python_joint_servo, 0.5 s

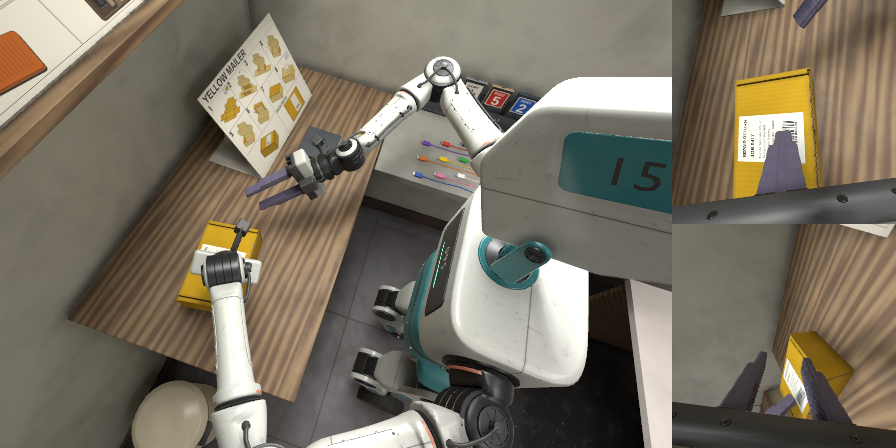R joints 100 49 -112 115 22 -27 -1, 590 -63 155, 72 56 -41, -44 -9 -89, 50. L joints 102 36 -103 92 -87 58 -20, 585 103 104, 33 -30 -89, -93 -29 -25, 0. Torso joints 341. Base. Camera 303 302 874, 9 -46 -88, -93 -36 9
right.servo_j([1.743, 0.847, -1.958, 2.011, 0.388, -0.472, -0.020])
right.gripper.move(0.050)
left.servo_j([1.775, 0.635, -1.794, 1.597, -1.511, 1.013, -0.351])
left.gripper.move(0.000)
torso.move(0.341)
base.move(0.000, 0.000, 0.000)

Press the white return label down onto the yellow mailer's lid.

right.servo_j([1.970, 0.845, -2.163, 1.926, 0.694, -0.300, -0.171])
left.servo_j([1.762, 0.630, -1.833, 1.601, -1.520, 0.969, -0.343])
